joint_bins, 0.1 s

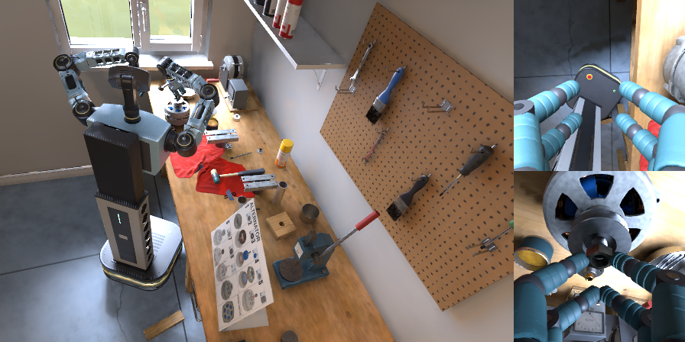R joints 113 9 -97 81 91 -96 14, 520 -16 179, 32 -22 -92, 55 83 0, 18, tips 19 -17 130, 19 17 131, -19 6 127, -19 -6 127. L joints 114 52 -88 114 -69 103 6, 398 181 200, 2 2 -100, 51 -86 0, 36, tips 19 26 131, 19 -26 131, -19 -26 131, -19 25 131. Torso joints 675. Base. Camera -919 -617 1281, 69 3 -72, 24 -95 19

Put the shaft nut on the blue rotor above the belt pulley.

128 125 128 123 129 124 139 7 128 128 128 128 128 128 128 128 128 128 128 128 128 128 128 128 128 128 128 82 128 128 128 128 128 128 128 128 128 128 128 128 128 128 128 128
